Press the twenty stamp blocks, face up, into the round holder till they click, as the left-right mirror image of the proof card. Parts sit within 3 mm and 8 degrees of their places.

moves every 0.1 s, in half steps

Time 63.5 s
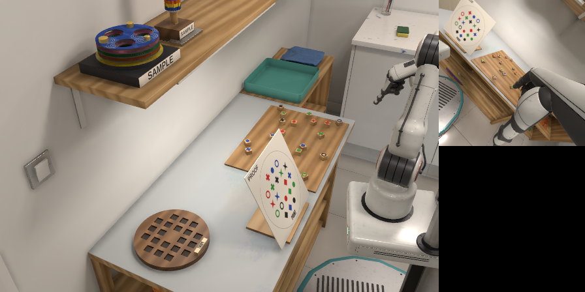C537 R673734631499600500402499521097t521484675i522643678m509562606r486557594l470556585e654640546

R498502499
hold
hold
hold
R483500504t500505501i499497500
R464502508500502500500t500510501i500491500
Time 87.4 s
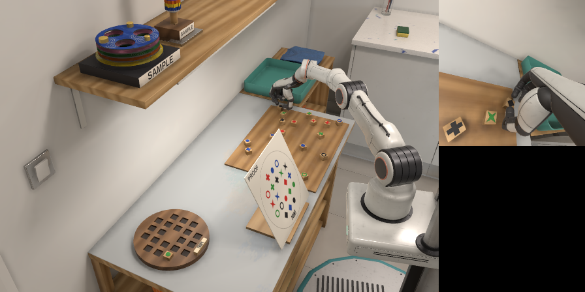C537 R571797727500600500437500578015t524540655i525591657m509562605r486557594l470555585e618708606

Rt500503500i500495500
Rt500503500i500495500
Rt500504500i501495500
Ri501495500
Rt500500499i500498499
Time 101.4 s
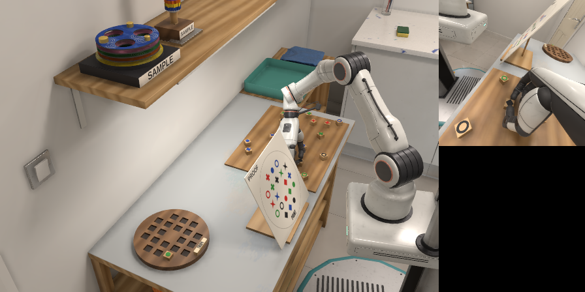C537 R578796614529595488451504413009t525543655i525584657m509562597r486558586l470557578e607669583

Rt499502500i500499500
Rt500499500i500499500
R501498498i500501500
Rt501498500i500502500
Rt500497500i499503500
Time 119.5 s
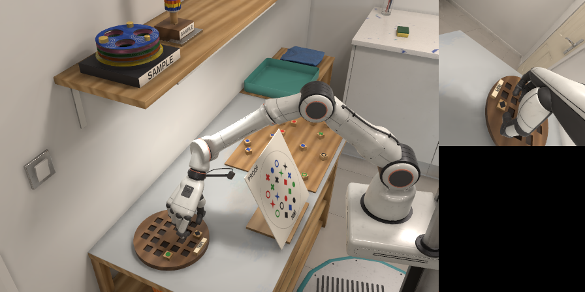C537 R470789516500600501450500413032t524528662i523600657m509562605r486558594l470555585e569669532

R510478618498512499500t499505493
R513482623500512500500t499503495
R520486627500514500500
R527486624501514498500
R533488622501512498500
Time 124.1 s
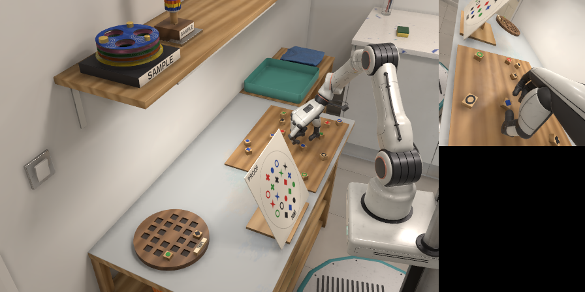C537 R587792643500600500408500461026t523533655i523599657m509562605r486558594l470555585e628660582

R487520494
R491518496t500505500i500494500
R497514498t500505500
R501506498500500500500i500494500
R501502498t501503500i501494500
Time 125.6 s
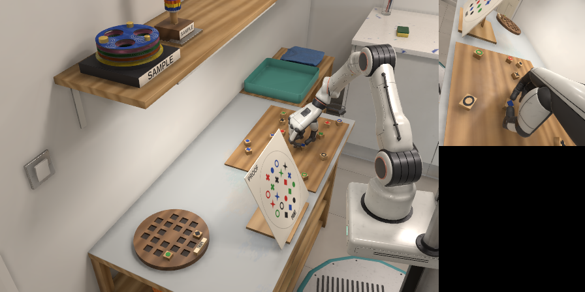C537 R585795642500600500408500461009t524542655i526583658m509562600r486558589l470556580e627662583

R501468498
R501470498
R501476498t501504499m500500499r500500499l500500499
R501486498
R499494497
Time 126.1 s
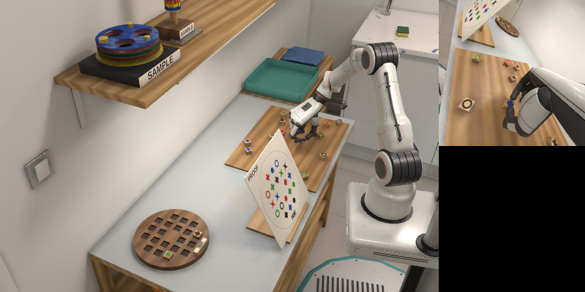C537 R585788642500600500408500461009t524542655i525583658m509562597r486558587l470557578e627659580

hold
hold
R487494491500498500500
R468488484500496500500
R441482476498492499500
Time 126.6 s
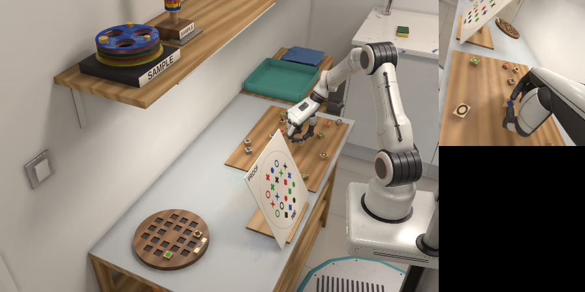C537 R580787640500600500409500459009t524542655i525583658m509562597r486558587l470557578e626658579

R421482471498490499500
R400482466498490499500
R385480464498488499500
R378482457498488499500
R378486452500488500500
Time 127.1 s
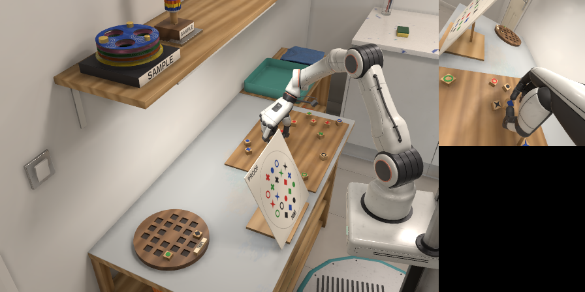C537 R551782630503600498414502449009t524542655i525583658m509562597r486558587l470557578e613659576

R382488447500488500500
R385488442500488500500
R388488437499488502500
R390490431497490501500
R393492426498490499500
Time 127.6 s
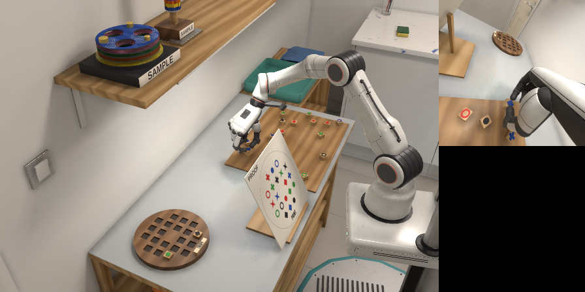C537 R520780614506600497420503440009t524542655i525583658m509562597r486558587l470557578e598662571

R399492420500488500500
R403492414499488502500
R410492411499488502500
R414494404499488502500
R420496403499490502500
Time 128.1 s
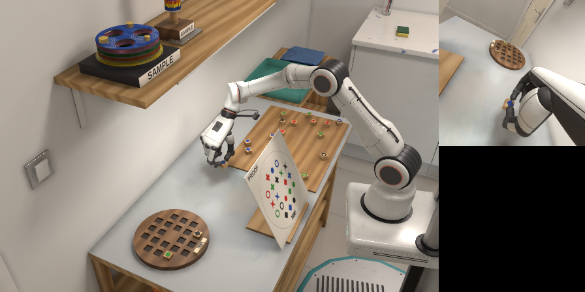C537 R494779589508600498428504431009t524542655i525583658m509562597r486558587l470557578e584667563

R424496396497490501500
R432498392498488499500
R438498386500488500500
R442500384500488500500
R450500382497488501500
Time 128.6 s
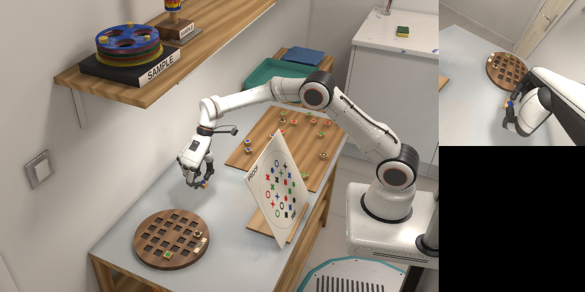C537 R476779559511599499437506423009t524542655i525583658m509562597r486558587l470557578e573671551

R457502379497488501500
R467504378498488499500
R472506374498488499500
R479508377499488502500
R487512377497488501500
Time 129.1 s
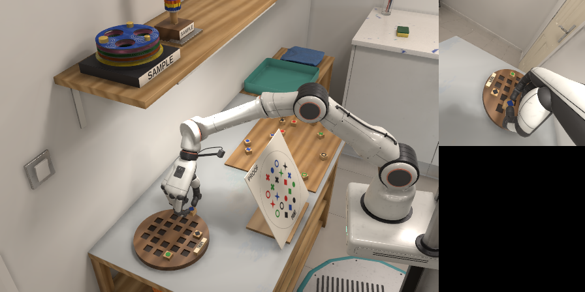C537 R467781524513599500447507416009t524542655i525583658m509562597r486558587l470557578e566674537

R496516392498490499500
R500516407498492499500
R504516431
R506518447497496501500
R505518470
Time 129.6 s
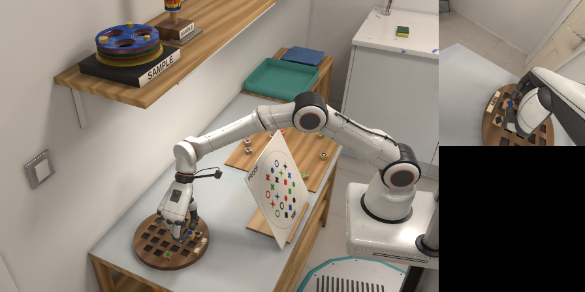C537 R467786503515599500452507412009t524542655i525583658m509562597r486558587l470557578e563676527

R504514486
R504508498
hold
hold
hold
hold
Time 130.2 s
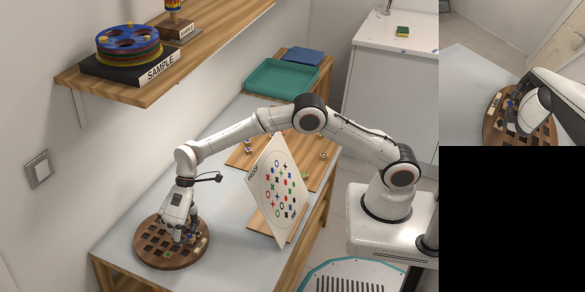C537 R468788502514599499452506413009t524542655i525583658m509562597r486558587l470557578e563676527

hold
hold
R504496505
hold
hold
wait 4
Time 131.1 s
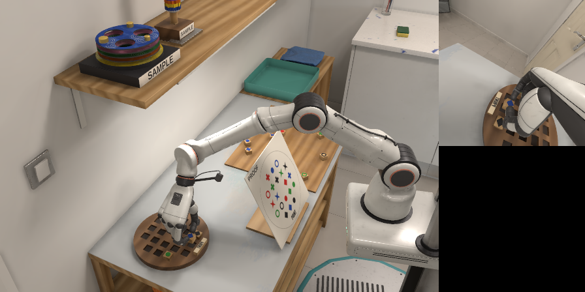C537 R468788503514599499452506413009t524542655i525583658m509562597r486558587l470557578e563676527

R502508501501500498500
R501516503500502496500
R501520503500502496500
R501518503
R502514501501500498500
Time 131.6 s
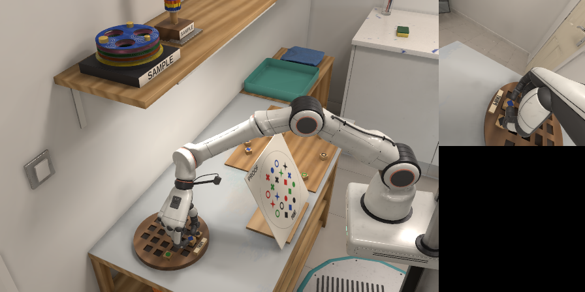C537 R468792503517599500451508413009t524542655i525583658m509562597r486558587l470557578e561680527

R502508501
R500508500
R499510497499500502500
R503504499497500512500
R511500502493500522500
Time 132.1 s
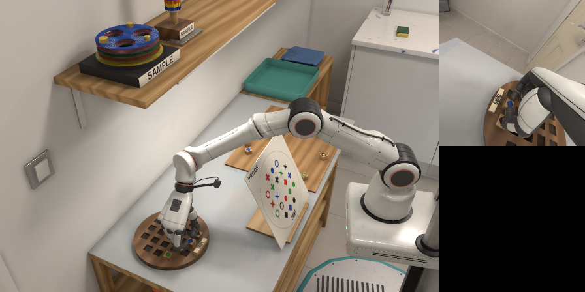C537 R467795503514599499451507413009t525541655i526582657m509562597r486558587l470557578e561680527

R511498502494500517500
R503498502
hold
hold
hold
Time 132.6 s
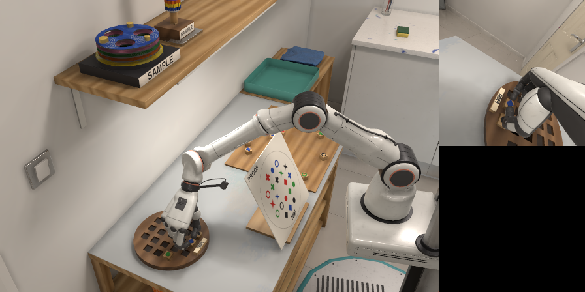C537 R468795503507600497451501413009t525542655i526582658m509562597r486558587l470557578e563676528

Rt500502499i500499499
R503496499t500499500i500499500
Ri500501500
R502496501t500498500i500502500
R502496501t500497500i499506500m500500501r500500501l500500501
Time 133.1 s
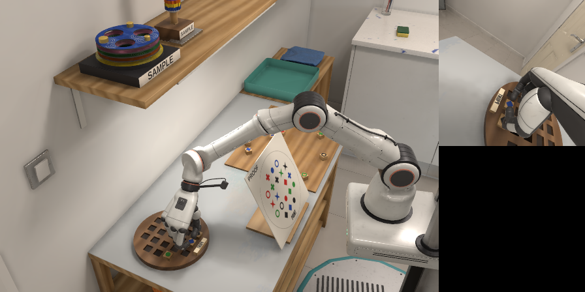C537 R468794503507600497451501413011t525540655i526584658m509562597r486558587l470557578e563676528

R502494501t499493500i498512499m500500503r500500503l500500502
R501488498502500501500t498489504i498515499m500499505r500498504l501498504
R498486492t498492502m500499505r500498504l501498504
R493488481501498506500t499497499m500500505r500500503l501499503
R490492475503496509500t500502497r500500503l500500502
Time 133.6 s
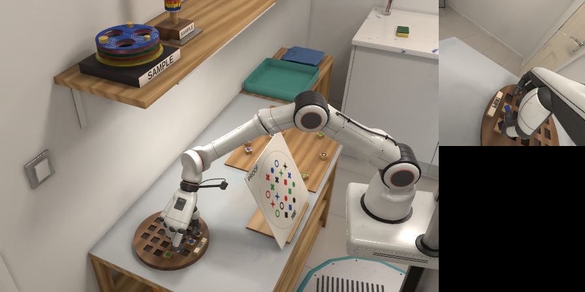C537 R466792500504600498452500412028t523531656i523600657m509561604r486557592l470555583e564675526

R490498475503496509500m500501502r500501502
R494506480503498507500l500500501
R498516489502498504500
R502520497
R505524503499500502500
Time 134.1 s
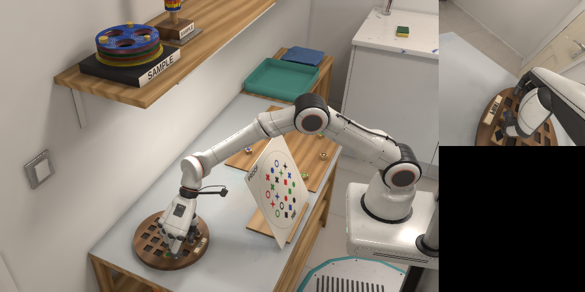C537 R465795496500600501453501411027t523532654i523600657m509562605r486557593l470555584e563675524

R508534503
R509542501t500500502
R510550499t500499504
R510550499
Rt500498507
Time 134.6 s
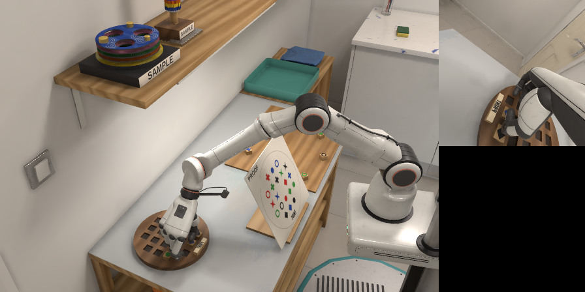C537 R465796497500600503453502412025t523535649i523600657m509562605r486557593l470555584e563675524

Rt500497509
hold
R507540497t501496510
R502512497t501496511
R497482501
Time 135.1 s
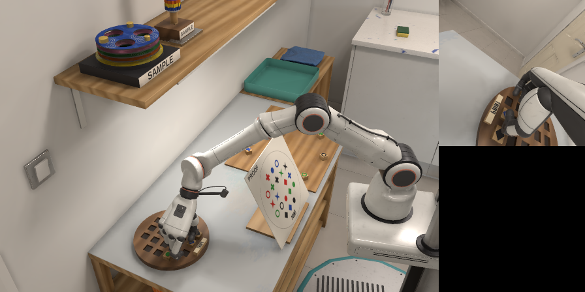C537 R465794497501600503453503412026t523534656i523600657m509562605r486557593l470555584e563675523

R489472521492504502500t501495507
R482466550493510503500
R481458578496516502500t500501497
R483454596499518502500t500503495
R494452608500520500500t499503495
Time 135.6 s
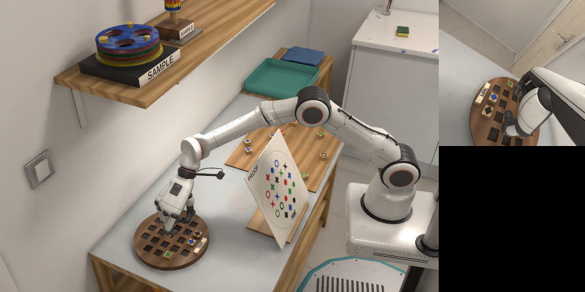C537 R460785515500600500443500418027t524532657i523600657m509562605r486557593l470555584e566673530

R507452614500522500500
R524450613500522500500
R535450611500522500500t500500499
R546452606500522500500
R553454603501522498500
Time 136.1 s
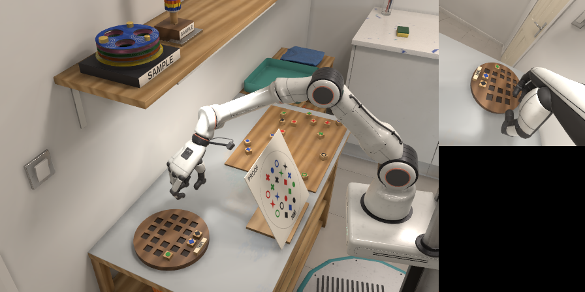C537 R468771545499600499427499432026t523533655i523600657m509562605r486557593l470555584e576663541

R559454600501520498500
R563454598501520498500
R568458594502520497500
R573460593502520497500
R577464590501520498500
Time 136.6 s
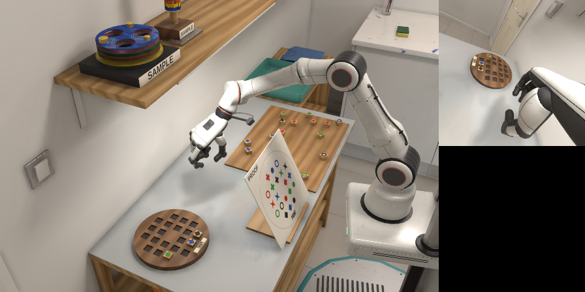C537 R486760572499600500415499448026t523533654i523600657m509562605r486557593l470555584e592652546

R582466591501520498500
R584470588502520497500
R585474586502520497500
R589480584499520497500
R592488583499520497500
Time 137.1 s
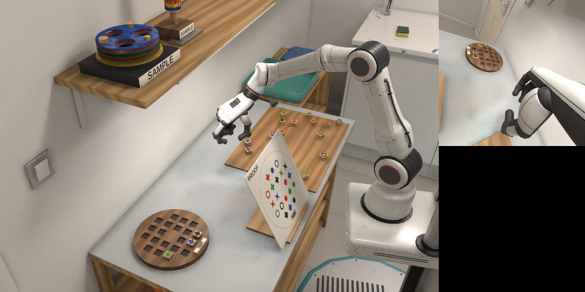C537 R509753596498600499406498466026t523533654i523600657m509562605r486557593l470555584e607645548

R595502581502522497500
R596516576502522497500
R590538567501522498500
R581560559501520498500
R564586544502516497500
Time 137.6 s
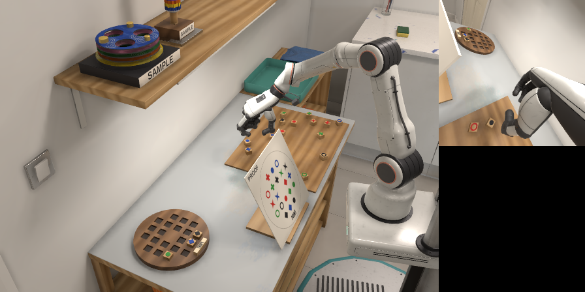C537 R533763615498600500401498486026t523533654i523600657m509562605r486557593l470555584e616643552

R546600528502512497500
R526600515501508498500
R515588507501506498500
R507572500
R504556498
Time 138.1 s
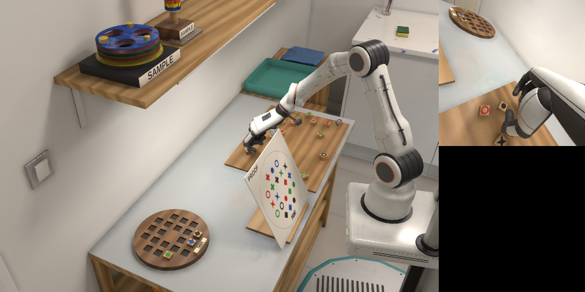C537 R539786618500600499400500492026t523533654i523600657m509562605r486557593l470555584e612650563

R501538498
R499520497
R499508497
R501502498
hold
hold
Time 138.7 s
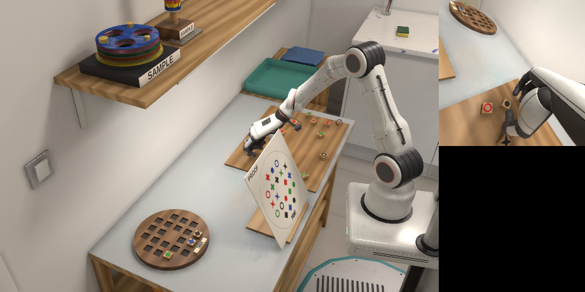C537 R539791618500600500400500492026t523533654i523600657m509562605r486557593l470555584e610652565

hold
hold
hold
R500498496
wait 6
R497508498t501507500i501494500
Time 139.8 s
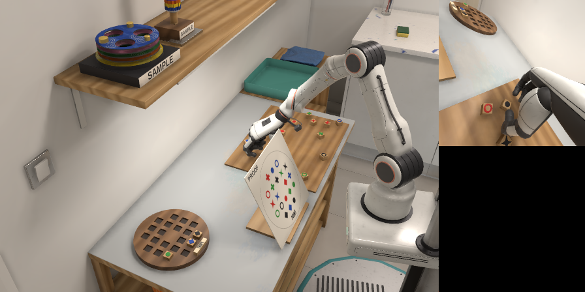C537 R539791618500600500400500492026t523533654i523600657m509562605r486557593l470555584e610652565

R494518498500502500500
R494522498
R496518500i500495500
R500514500502500501500i500495500
R500508500t500501500i500494500
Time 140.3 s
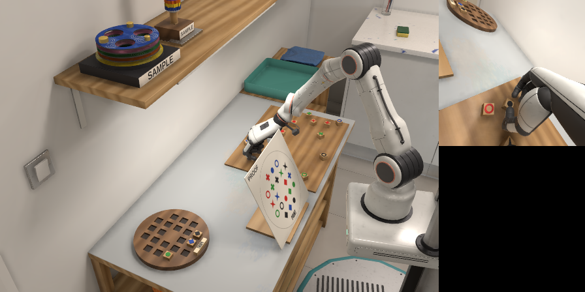C537 R537796618500600500400500493015t524540655i524592657m509562605r486557593l470555584e608655567

R501502498t500502500i501494500
Rt500503500i501494499
Rt500499500i501494499
Rt500498500i501495500
Ri500495500
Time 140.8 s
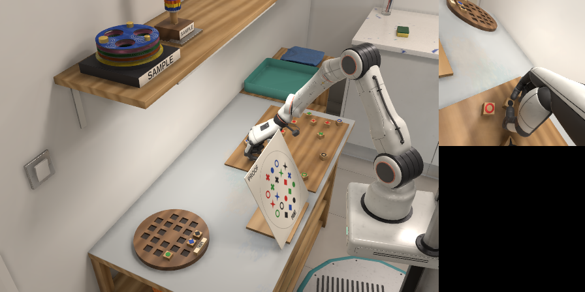C537 R537796618500600500400500493010t524541654i526583657m509562605r486557593l470555584e607655568

Rt501502500i500500499
Rt501504500i500500499m500500497r500500497l501501497
R501498498t500506499i500498499m500499495r500500496l501501496
R501492498m500500495r500500496
R501484498m500500496r499501496l500501497
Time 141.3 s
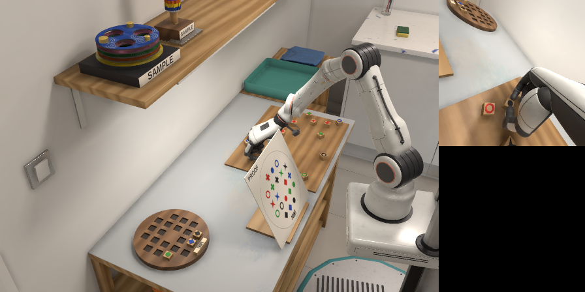C537 R537796618500600500400500493009t524542655i525583657m509561601r486557590l470556581e608654567

R501474498m500501497
R501468498r499501497l500500498
R501470498
R500476500
R500486500
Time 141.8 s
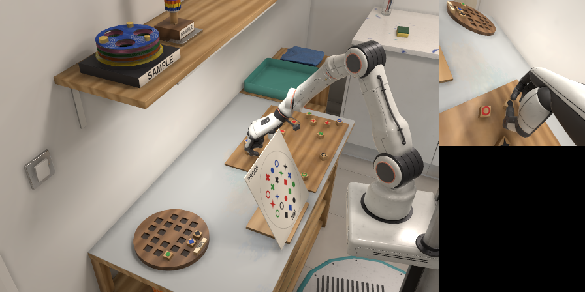C537 R537789618500600500400500493009t524542655i525583657m509562598r486558586l469557578e610651564

R501494498
hold
hold
R499482497
R499462494500502500500
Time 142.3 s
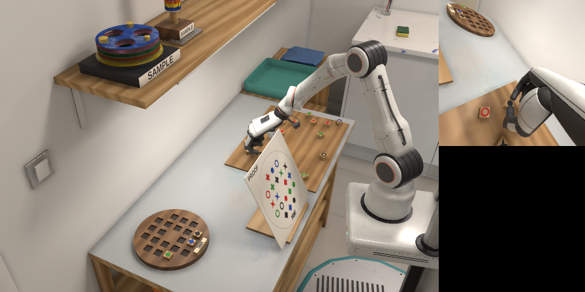C537 R537787618500600500400500493009t524542655i525583657m509562598r486558586l469557578e610651563

R498436492
R498418489
R496396488498502499500
R497382486498506499500
R496374483497508498500
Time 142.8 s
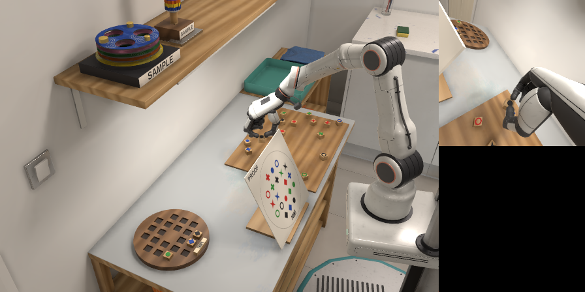C537 R536760615500600500400500497009t524542655i525583657m509562598r486558586l469557578e618642550

R491376477497510498500
R472400455495514497500
R453430429493520496500
R436470411495520497500
R430502402497516498500
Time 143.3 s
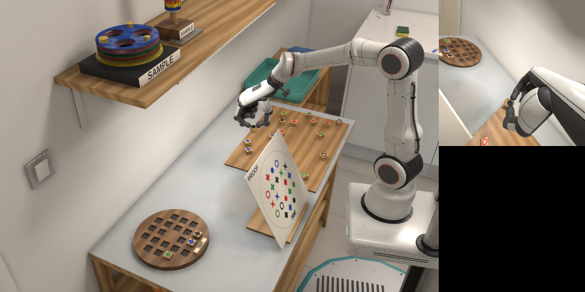C537 R524741598502600496401503513009t524542655i525583657m509562598r486558586l469557578e624637535

R428518398496516500500
R429522400496514500500
R430524398497512501500
R431524396496512502500
R432524394496512502500
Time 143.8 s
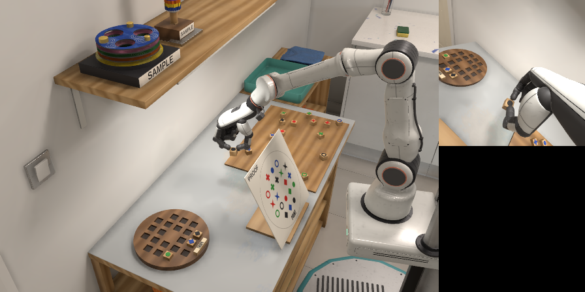C537 R505747570503600492403505525009t524542655i525583657m509562598r486558586l469557578e620637530

R432526394497512501500
R432526394497510501500
R435526394496510502500
R435526394496510502500
R440526394496510502500
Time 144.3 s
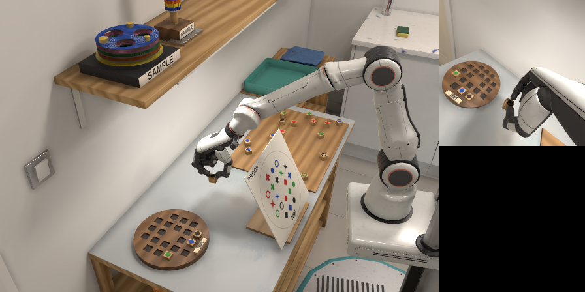C537 R486755541503599490406507535009t524542655i525583657m509562598r486558586l469557578e609640526

R441530393496510502500
R442532394496510502500
R446536396496508502500
R449542398496508502500
R453552403496508502500
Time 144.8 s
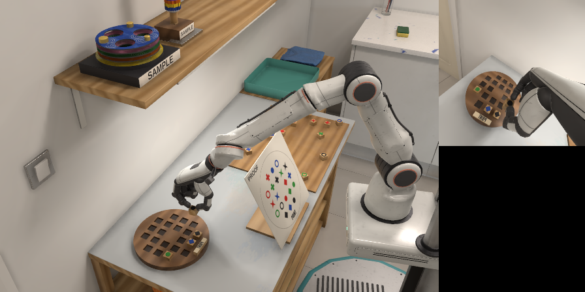C537 R471766512503599488410508542009t524542655i525583657m509562598r486558586l469557578e593647518

R458562411497508501500
R469568430499506502500
R479570451498504503500
R490562472
R496554488499502502500
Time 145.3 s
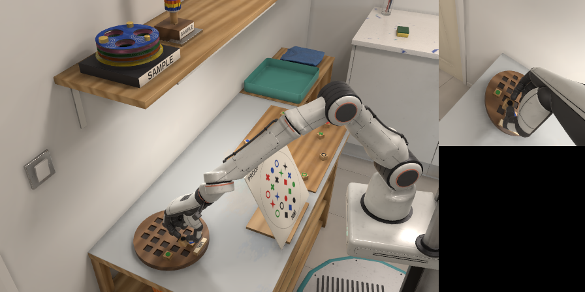C537 R464784496502599487411508546009t524542655i525583657m509562598r486558586l469557578e579658510

R501536498499502502500
R502520501
R502508504
hold
hold
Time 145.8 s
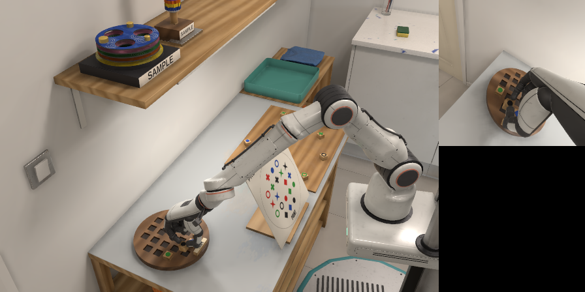C537 R464788496501599486412507546009t524542655i525583657m509562598r486558586l469557578e577660509

R502496501
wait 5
R502498504
hold
R503498502
hold
hold
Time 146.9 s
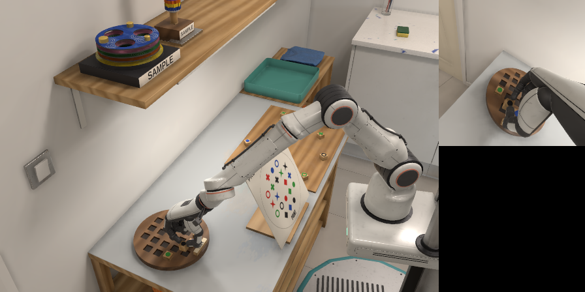C537 R464788496501599486412507546009t524542655i525583657m509562598r486558586l469557578e577660509

hold
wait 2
R503506502496502502500
R506514502494504506500
R508516503495504504500
R506514502496502502500
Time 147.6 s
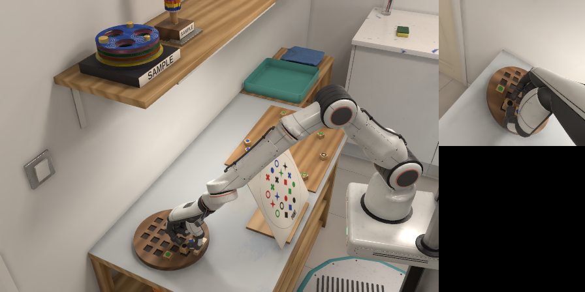C537 R465791496499599483413507548009t524542655i525583657m509562598r486558586l469557578e576660509

R503512502
R502510501
R501508503
R500510504502500501500
R503506499511502505500
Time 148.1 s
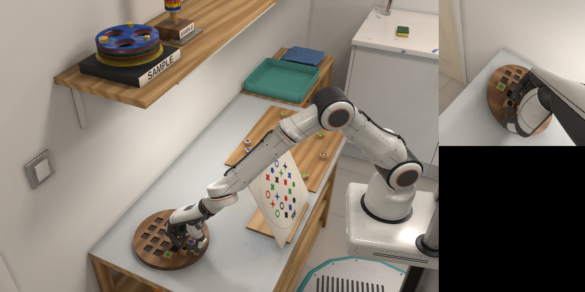C537 R464795497498599484413506548010t524542655i525583657m509562598r486558586l469557578e575662509

R504502493520502506500
R503500492516500505500
R501498498
hold
hold
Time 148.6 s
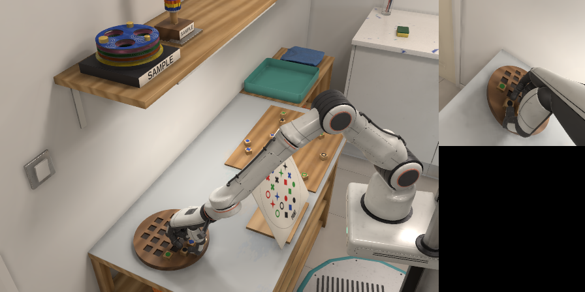C537 R465795496495600493413499549009t524542655i525583657m509562598r486558586l469557578e575662506

hold
R502496501t500502499i500499499
Rt500499500i500499500
Ri500501500
R502496501t500498500i500502500
R502494501t500497500i499506500m500500501r500500501l500500501
R502492501t500492500i499512499m500500503r500500503l500500502
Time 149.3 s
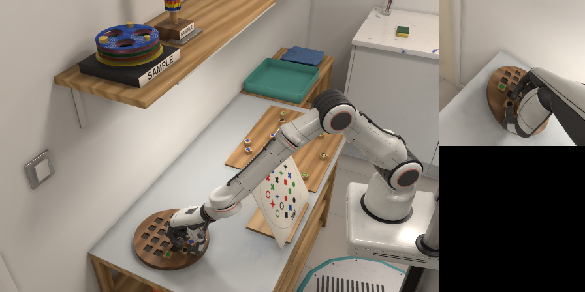C537 R464795496495600493413499549012t524540655i525585657m509562598r486558586l469557578e575662506

R499488502t498489503i498515499m500499505r500498504
R492484505503500499500t499493501m500499505r500498504l501500502
R482486510507498497500t500498499m500500504r500500503l501500502
R475494513509496494500t501502498r500500503l501500502
R475502513509498494500m500501502l500500502
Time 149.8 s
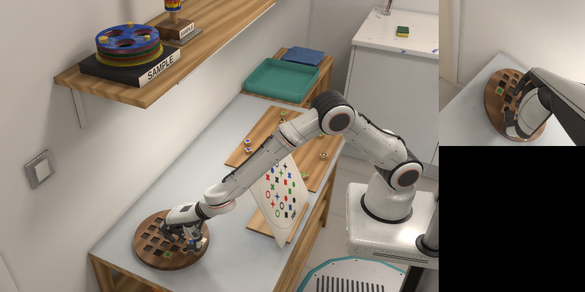C537 R461792498497600496412499548028t523532655i523600656m509562604r486557591l469557581e574664506

R481506511508498495500r500500502l500500502
R490512508l500499502
R500518504l501499501
R506524502l501499501
R508534503
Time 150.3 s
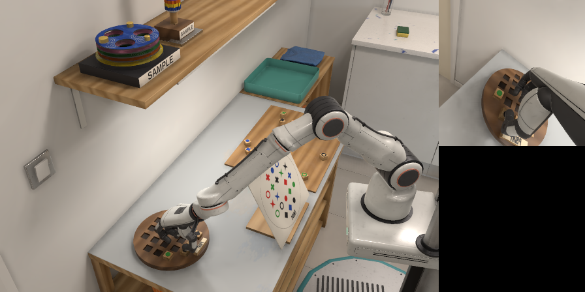C537 R458795499500600500411500546027t523533653i523600656m509562605r486557594l470556584e570667506

R509542504
R511548505
R510548507t501498505
R507546507
Rt501496508
